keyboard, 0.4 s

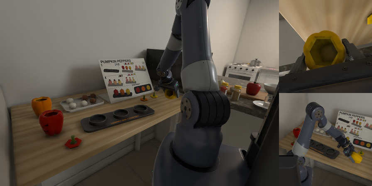R 228 299 855, 40 79 45, -74 -1 67, 79. Base. Camera 1237, 2 33 94, 100 -5 0

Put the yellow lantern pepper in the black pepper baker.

> a26 r8 s15 k7 q23 j3 x8
